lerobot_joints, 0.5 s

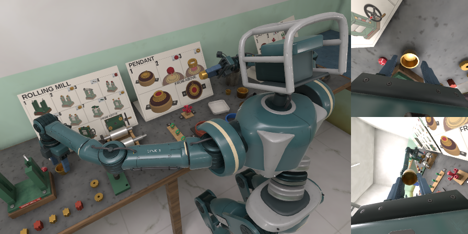R joints 93 54 -91 115 0 29 -27, 412 -7 223, 0 100 -1, 50 -1 -86, 39. L joints 90 67 -80 38 -108 96 -90, 423 703 39, -7 15 -99, -87 -50 -1, 63. Torso joints 252. Base. Camera -286 526 748, 66 -34 -67, -50 -87 -6
{"right_j1.pos": 93.4, "right_j2.pos": 54.0, "right_j3.pos": -90.7, "right_j4.pos": 115.0, "right_j5.pos": -0.3, "right_j6.pos": 28.8, "right_j7.pos": -27.1, "right_grip.pos": 36, "left_j1.pos": 90.5, "left_j2.pos": 67.2, "left_j3.pos": -79.7, "left_j4.pos": 38.3, "left_j5.pos": -108.2, "left_j6.pos": 96.0, "left_j7.pos": -90.5, "left_grip.pos": 57, "t1.pos": 252.4, "forward.pos": 0.0, "left.pos": 0.0, "turn_left.pos": 0.0}

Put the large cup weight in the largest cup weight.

{"right_j1.pos": 93.3, "right_j2.pos": 54.0, "right_j3.pos": -90.6, "right_j4.pos": 115.0, "right_j5.pos": -0.3, "right_j6.pos": 28.8, "right_j7.pos": -27.2, "right_grip.pos": 27, "left_j1.pos": 90.0, "left_j2.pos": 67.3, "left_j3.pos": -79.7, "left_j4.pos": 38.4, "left_j5.pos": -107.9, "left_j6.pos": 95.6, "left_j7.pos": -90.3, "left_grip.pos": 21, "t1.pos": 252.5, "forward.pos": -0.1, "left.pos": 0.0, "turn_left.pos": 0.0}
